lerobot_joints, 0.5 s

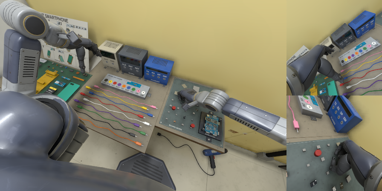R joints 39 77 -109 98 51 -39 36, 494 -51 -2, 3 2 -100, 75 66 4, 9, tips 17 30 106, 18 63 107, 6 44 74, -10 40 66, -21 39 59. L joints 85 69 -46 114 73 -102 12, 390 393 236, 0 0 -100, -100 0 0, 96, tips 15 12 123, 21 -106 124, 4 -106 125, -13 -107 122, -28 -104 102. Torso joints 524. Base. Camera 99 28 571, 52 21 -83, 37 -93 0
{"right_j1.pos": 39.0, "right_j2.pos": 77.1, "right_j3.pos": -108.9, "right_j4.pos": 97.6, "right_j5.pos": 51.3, "right_j6.pos": -38.6, "right_j7.pos": 35.5, "right_grip.pos": 9, "right_thumb_x.pos": 17.4, "right_thumb_y.pos": 29.9, "right_thumb_z.pos": 106.5, "right_index_x.pos": 17.9, "right_index_y.pos": 63.3, "right_index_z.pos": 107.3, "right_middle_x.pos": 6.1, "right_middle_y.pos": 43.6, "right_middle_z.pos": 73.6, "right_ring_x.pos": -10.1, "right_ring_y.pos": 40.1, "right_ring_z.pos": 66.0, "right_little_x.pos": -21.1, "right_little_y.pos": 39.2, "right_little_z.pos": 59.2, "left_j1.pos": 85.1, "left_j2.pos": 68.7, "left_j3.pos": -45.7, "left_j4.pos": 113.6, "left_j5.pos": 73.4, "left_j6.pos": -101.9, "left_j7.pos": 11.6, "left_grip.pos": 100, "left_thumb_x.pos": 15.0, "left_thumb_y.pos": 12.0, "left_thumb_z.pos": 123.1, "left_index_x.pos": 21.1, "left_index_y.pos": -105.7, "left_index_z.pos": 124.2, "left_middle_x.pos": 4.0, "left_middle_y.pos": -106.2, "left_middle_z.pos": 125.3, "left_ring_x.pos": -12.5, "left_ring_y.pos": -106.9, "left_ring_z.pos": 121.5, "left_little_x.pos": -28.2, "left_little_y.pos": -104.4, "left_little_z.pos": 102.2, "t1.pos": 523.6, "forward.pos": 0.0, "left.pos": 0.0, "turn_left.pos": 0.0}

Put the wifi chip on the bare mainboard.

{"right_j1.pos": 38.7, "right_j2.pos": 79.1, "right_j3.pos": -110.9, "right_j4.pos": 95.7, "right_j5.pos": 58.8, "right_j6.pos": -33.9, "right_j7.pos": 26.6, "right_grip.pos": 8, "right_thumb_x.pos": 17.4, "right_thumb_y.pos": 29.8, "right_thumb_z.pos": 106.4, "right_index_x.pos": 17.9, "right_index_y.pos": 63.0, "right_index_z.pos": 107.2, "right_middle_x.pos": 5.8, "right_middle_y.pos": 43.2, "right_middle_z.pos": 73.6, "right_ring_x.pos": -10.2, "right_ring_y.pos": 40.4, "right_ring_z.pos": 65.7, "right_little_x.pos": -21.4, "right_little_y.pos": 39.2, "right_little_z.pos": 58.7, "left_j1.pos": 85.0, "left_j2.pos": 68.7, "left_j3.pos": -45.7, "left_j4.pos": 113.6, "left_j5.pos": 73.4, "left_j6.pos": -101.9, "left_j7.pos": 11.6, "left_grip.pos": 100, "left_thumb_x.pos": 15.0, "left_thumb_y.pos": 12.0, "left_thumb_z.pos": 123.1, "left_index_x.pos": 21.1, "left_index_y.pos": -105.7, "left_index_z.pos": 124.2, "left_middle_x.pos": 4.0, "left_middle_y.pos": -106.2, "left_middle_z.pos": 125.3, "left_ring_x.pos": -12.5, "left_ring_y.pos": -106.9, "left_ring_z.pos": 121.5, "left_little_x.pos": -28.2, "left_little_y.pos": -104.4, "left_little_z.pos": 102.2, "t1.pos": 523.6, "forward.pos": -0.1, "left.pos": 0.0, "turn_left.pos": 0.0}
